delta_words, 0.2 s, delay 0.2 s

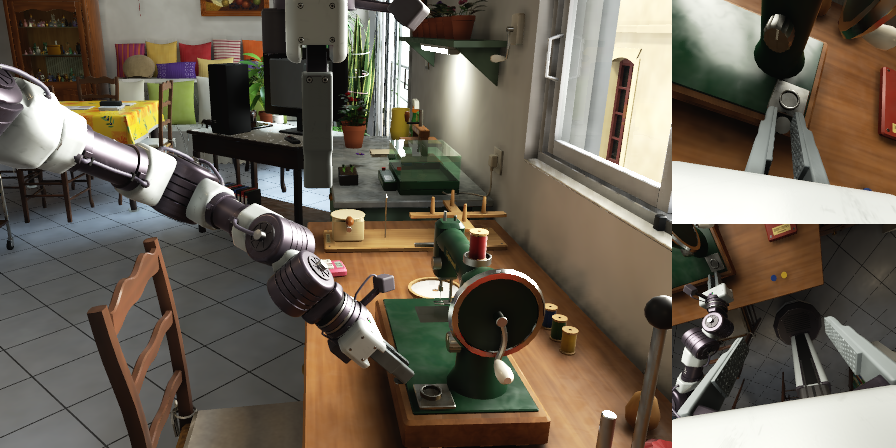R -17 112 531, 0 100 0, 4 0 -100, 104. L 109 497 782, 70 71 11, 16 0 -99, 19. Camera 594, 0 31 95, 100 0 0

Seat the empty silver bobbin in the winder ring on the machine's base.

R left 1 tipaway 0 L right 5 near 7 tipaway 0 close 9
